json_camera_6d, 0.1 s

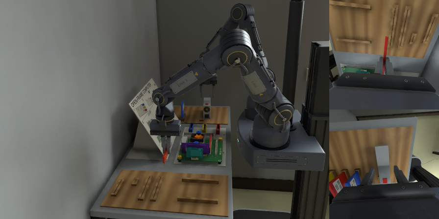R 250 -83 1802, 5 94 35, 99 0 -16, 56. L 8 158 1190, 5 94 35, -98 -2 19, 6. Base. Camera 679, -5 -94 -35
{"right": {"position": [0.250, -0.083, 1.802], "rotation": [0.151, -0.350, 0.924, 0.987, 0.003, -0.160], "gripper": 0.056}, "left": {"position": [0.008, 0.158, 1.190], "rotation": [-0.181, 0.354, -0.918, -0.982, -0.019, 0.186], "gripper": 0.006}, "base": [0.000, 0.000, 0.000]}

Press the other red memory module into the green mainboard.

{"right": {"position": [0.250, -0.083, 1.802], "rotation": [0.151, -0.351, 0.924, 0.987, 0.003, -0.160], "gripper": 0.056}, "left": {"position": [0.050, 0.138, 1.222], "rotation": [-0.181, 0.357, -0.916, -0.982, -0.016, 0.188], "gripper": 0.000}, "base": [0.000, 0.000, 0.000]}
